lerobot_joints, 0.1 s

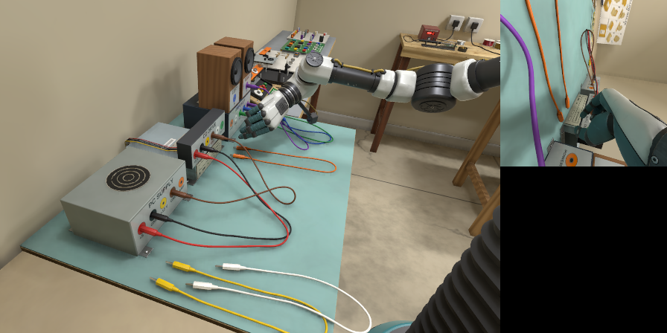R joints 23 47 70 98 -55 -127, 587 -480 56, 82 -12 -56, 19 98 7, 8, tips 15 30 125, 15 63 125, 7 44 74, -10 40 66, -22 39 59. Torso joints 338. Base. Camera 677 229 464, -13 -80 -59, -99 11 6
{"j1.pos": 23.3, "j2.pos": 47.3, "j3.pos": 69.9, "j4.pos": 98.4, "j5.pos": -55.2, "j6.pos": -127.0, "grip.pos": 9, "thumb_x.pos": 15.3, "thumb_y.pos": 30.1, "thumb_z.pos": 124.7, "index_x.pos": 15.2, "index_y.pos": 62.9, "index_z.pos": 125.4, "middle_x.pos": 6.6, "middle_y.pos": 43.8, "middle_z.pos": 74.0, "ring_x.pos": -9.7, "ring_y.pos": 40.0, "ring_z.pos": 66.1, "little_x.pos": -21.6, "little_y.pos": 39.0, "little_z.pos": 59.1, "t1.pos": 338.3, "forward.pos": 0.0, "left.pos": 0.0, "turn_left.pos": 0.0}

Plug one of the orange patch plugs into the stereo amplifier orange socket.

{"j1.pos": 24.8, "j2.pos": 44.9, "j3.pos": 64.4, "j4.pos": 99.1, "j5.pos": -56.5, "j6.pos": -132.7, "grip.pos": 8, "thumb_x.pos": 15.5, "thumb_y.pos": 30.2, "thumb_z.pos": 124.8, "index_x.pos": 15.8, "index_y.pos": 62.1, "index_z.pos": 125.6, "middle_x.pos": 6.5, "middle_y.pos": 44.0, "middle_z.pos": 73.7, "ring_x.pos": -9.7, "ring_y.pos": 40.0, "ring_z.pos": 66.3, "little_x.pos": -21.4, "little_y.pos": 39.0, "little_z.pos": 59.2, "t1.pos": 338.3, "forward.pos": 0.0, "left.pos": 0.0, "turn_left.pos": 0.0}
